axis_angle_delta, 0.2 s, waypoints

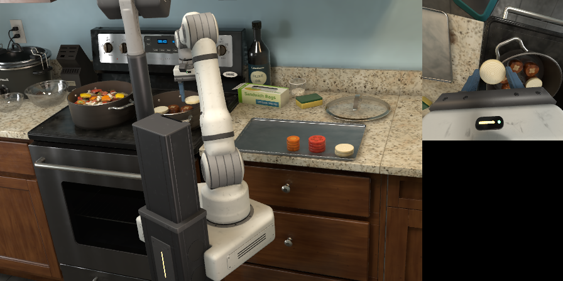R 344 411 155, -1 -1 -100, -63 78 0, 58. Base. Camera -996 -1084 923, 62 66 -43, 69 -71 -10

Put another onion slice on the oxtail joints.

position: -1.7 5.6 -0.7; rotation: 0.96 0.11 -0.26 1.0; gripper: 5.6
base: 0.1 0.0 0.0
